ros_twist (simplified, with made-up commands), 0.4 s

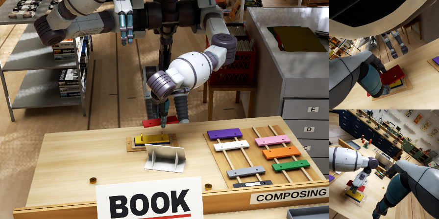R 621 -269 496, 0 0 -100, 100 0 0, 119, tips 21 -14 152, 30 130 154, 6 130 155. L 717 -151 140, 1 1 -100, 100 9 1, 43, tips 21 -26 153, 30 -89 154, 6 -90 154. Base. Camera 2137 -360 1022, -85 14 -50, 17 99 -2

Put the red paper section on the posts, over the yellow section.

right_twist: {linear: {x: 0.000, y: 0.000, z: 0.000}, angular: {x: 0.00, y: 0.00, z: 0.00}}
right_gripper: {position: 0.119}
right_thumb: {thumb_x: 0.000, thumb_y: 0.000, thumb_z: 0.000}
right_index: {index_x: 0.000, index_y: 0.000, index_z: 0.000}
right_middle: {middle_x: 0.000, middle_y: 0.000, middle_z: 0.000}
left_twist: {linear: {x: -0.052, y: -0.073, z: -0.092}, angular: {x: 0.01, y: 0.01, z: -0.25}}
left_gripper: {position: 0.028}
left_thumb: {thumb_x: 0.000, thumb_y: 0.000, thumb_z: 0.000}
left_index: {index_x: 0.000, index_y: 0.000, index_z: 0.000}
left_middle: {middle_x: 0.000, middle_y: 0.000, middle_z: 0.000}
cmd_vel: {linear: {x: 0.000, y: 0.000}, angular: {z: 0.000}}
